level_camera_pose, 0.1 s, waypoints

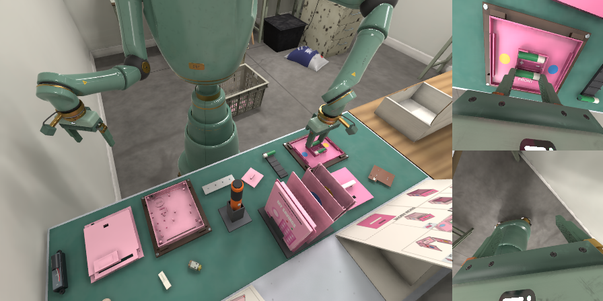R -445 546 469, 0 100 0, -99 0 15, 110. L 339 597 513, 1 100 0, -90 1 -44, 48. Camera 637, 1 79 62, 100 -1 0
R389637367500600500401500515110 L585649378501600500410501456048

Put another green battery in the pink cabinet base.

L585649378500600500411501455064
